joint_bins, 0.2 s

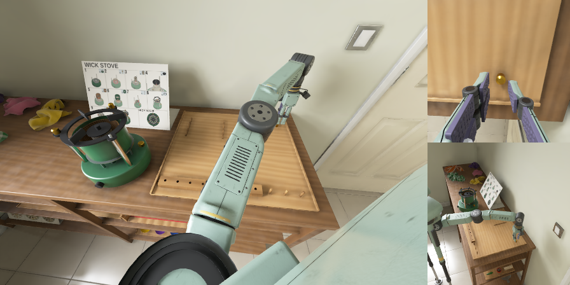R joints 46 100 95 25 81 98 51, 599 -600 61, -1 1 -100, 85 -52 -1, 28. Torso joints 605. Base. Head -28 46. Camera 227 -38 506, 61 -33 -72, -47 -88 0

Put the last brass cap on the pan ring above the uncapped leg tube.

129 128 128 126 128 128 129 60 128 128 128 128 128 128
